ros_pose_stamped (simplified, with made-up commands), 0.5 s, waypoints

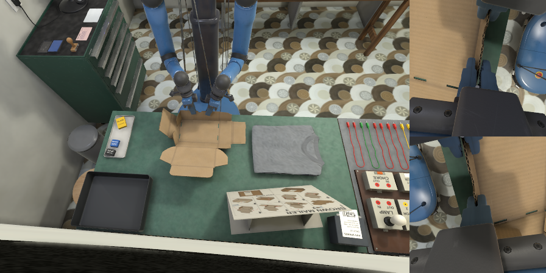R 416 -34 63, 24 20 -95, 97 -1 25, 3. L 416 51 62, 21 -35 -92, -98 0 -22, 9. Base. Camera 1070 141 1088, -44 -9 -90, -8 100 -6
right_pose: {position: {x: 0.4162, y: -0.0342, z: 0.0634}, orientation: {x: 0.691, y: 0.705, z: 0.159, w: 0.016}}
right_gripper: {position: 0.0027}
left_pose: {position: {x: 0.4164, y: 0.0506, z: 0.0618}, orientation: {x: 0.678, y: -0.706, z: 0.201, w: 0.046}}
left_gripper: {position: 0.0095}
base: {forward: 0.0000, left: 0.0000, turn_left: 0.000}

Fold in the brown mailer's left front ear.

right_pose: {position: {x: 0.4192, y: -0.0339, z: 0.0564}, orientation: {x: 0.698, y: 0.701, z: 0.147, w: 0.001}}
right_gripper: {position: 0.0000}
left_pose: {position: {x: 0.4078, y: 0.0738, z: 0.0930}, orientation: {x: 0.733, y: -0.646, z: 0.201, w: 0.078}}
left_gripper: {position: 0.0157}
base: {forward: 0.0000, left: 0.0001, turn_left: 0.000}
